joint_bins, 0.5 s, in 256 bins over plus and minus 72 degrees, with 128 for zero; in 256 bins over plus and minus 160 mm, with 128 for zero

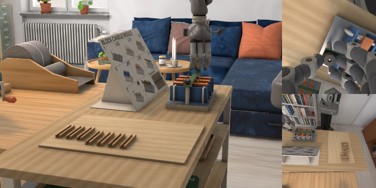R joints 43 33 11 94 -24 63 -166, 540 -325 908, 0 2 -100, -49 87 1, 20, tips 0 -22 176, 30 16 177, 0 22 179, -30 14 176. Torso joints 697. Camera -26 1428 1264, 41 -87 -26, -90 -43 -1

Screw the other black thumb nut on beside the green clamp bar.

115 127 111 129 139 127 201 9 128 128 128 128 128 128 128 128 128 128 128 128 128
